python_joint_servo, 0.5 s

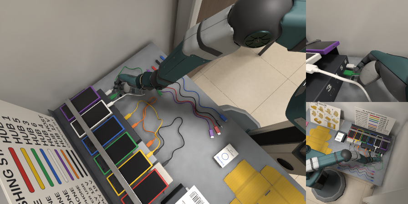R joints -39 83 72 -32 61, 589 482 41, 6 73 -68, 100 -9 -1, 9, tips 15 29 124, 15 64 125, 7 43 74. Torso joints 815. Base. Camera 258 502 719, 27 -16 -95, -64 -77 -5
arm.servo_j([-0.688, 1.450, 1.265, -0.557, 1.068])
arm.gripper.move(0.009)
arm.move_thumb(0.015, 0.029, 0.124)
arm.move_index(0.015, 0.064, 0.125)
arm.move_middle(0.007, 0.043, 0.074)
torso.move(0.815)
base.move(0.000, 0.000, 0.000)

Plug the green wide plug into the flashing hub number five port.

arm.servo_j([-0.686, 1.459, 1.255, -0.558, 1.067])
arm.gripper.move(0.000)
arm.move_thumb(0.015, 0.036, 0.124)
arm.move_index(0.016, 0.057, 0.125)
